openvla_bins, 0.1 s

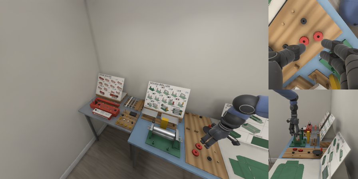R 510 362 609, -1 82 57, -95 17 -25, 33, tips 0 -28 177, 15 27 178, -15 27 178. Base. Camera 829, -1 -83 -56

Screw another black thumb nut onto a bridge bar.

139 141 130 128 115 119 54 128 128 128 128 128 128 128 128 128 128 128 128
